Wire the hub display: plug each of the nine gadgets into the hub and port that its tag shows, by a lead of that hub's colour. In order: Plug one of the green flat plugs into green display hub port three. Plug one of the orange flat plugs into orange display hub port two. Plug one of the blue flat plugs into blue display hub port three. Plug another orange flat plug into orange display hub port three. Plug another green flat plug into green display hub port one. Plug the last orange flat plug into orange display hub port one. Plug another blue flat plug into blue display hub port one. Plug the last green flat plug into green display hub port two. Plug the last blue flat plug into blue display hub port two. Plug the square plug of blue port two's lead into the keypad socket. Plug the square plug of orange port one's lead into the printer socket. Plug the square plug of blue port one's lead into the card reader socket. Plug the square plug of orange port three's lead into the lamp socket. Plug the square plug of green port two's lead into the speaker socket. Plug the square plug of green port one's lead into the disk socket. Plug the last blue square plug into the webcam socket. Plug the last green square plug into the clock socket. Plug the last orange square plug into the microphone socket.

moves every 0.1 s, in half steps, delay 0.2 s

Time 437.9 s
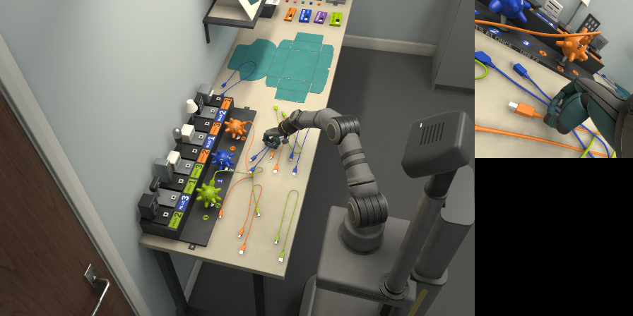C550 R507869574489598486419500559000t515531590i516542592m505536557e563780509

R529498580
R521500559t500503498i500499497m500500501
R512500533502500499500t500494501i499510500m500500505
Rt499487500i498518500
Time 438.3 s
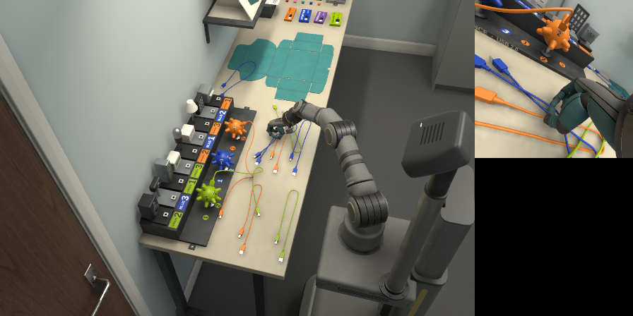C550 R512869587489598486419500559000t515531590i516542592m505536554e562790513

Rt499485501i498518500
Rt499491500i498511500m500500505
Ri499504500
hold
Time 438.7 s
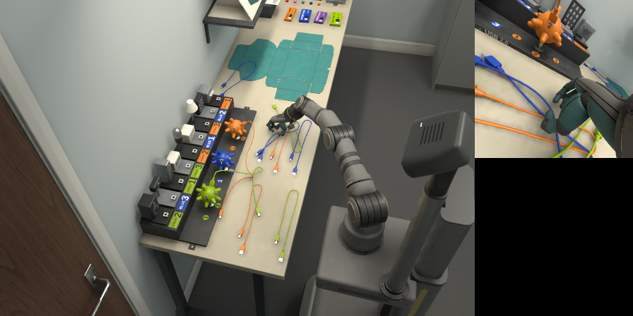C550 R513869591490598486419500559014t514520590i514558592m505536558e562796514

R499498498
R499492498
R500486500
R500472500
